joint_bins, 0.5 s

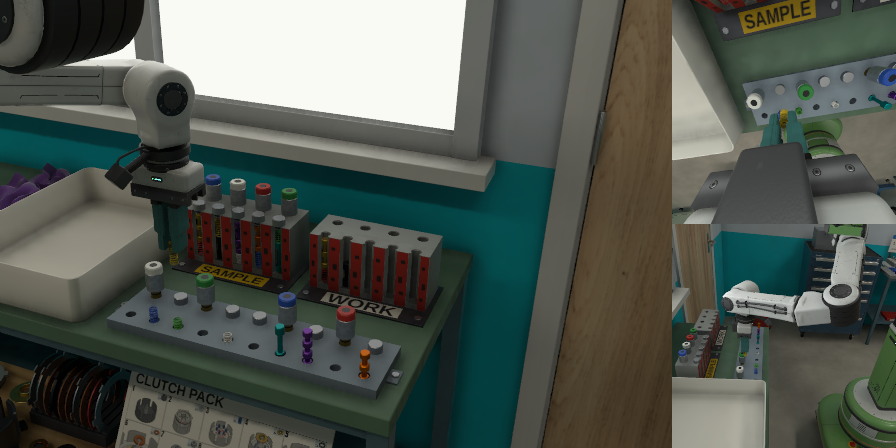R joints -81 72 106 106 -68 -81 -29, 687 155 932, 0 0 -100, -1 -100 0, 12. Torso joints 548. Base. Camera -131 -412 1434, 84 32 -44, 36 -93 2

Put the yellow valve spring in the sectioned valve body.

195 121 103 99 125 114 96 26 128 128 128 128
